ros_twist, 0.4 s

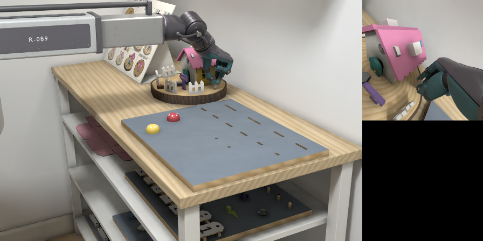R 791 22 62, 3 11 -99, 98 22 5, 4, tips 15 39 121, 23 62 123, 6 52 122, -8 30 66, -17 31 58. Base. Camera 16 -1266 505, 42 83 -36, 89 -46 -3

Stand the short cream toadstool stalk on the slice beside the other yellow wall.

twist: {linear: {x: -0.001, y: 0.000, z: -0.020}, angular: {x: 0.00, y: 0.00, z: 0.00}}
gripper: {position: 0.000}
thumb: {thumb_x: -0.001, thumb_y: 0.001, thumb_z: -0.001}
index: {index_x: 0.000, index_y: -0.002, index_z: 0.000}
middle: {middle_x: 0.000, middle_y: -0.007, middle_z: -0.002}
ring: {ring_x: 0.000, ring_y: 0.000, ring_z: 0.000}
little: {little_x: 0.000, little_y: 0.000, little_z: 0.000}
cmd_vel: {linear: {x: 0.000, y: 0.000}, angular: {z: 0.000}}
